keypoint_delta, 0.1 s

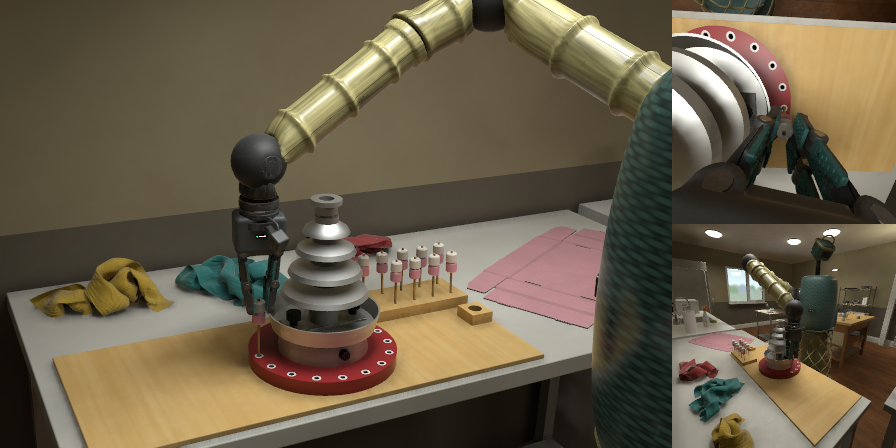R -109 575 1280, 0 100 1, -98 0 -22, 19. Base. Camera 715, 1 33 94, 100 -3 0

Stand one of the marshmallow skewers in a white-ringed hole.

R499507497497500499506501501 B500500500
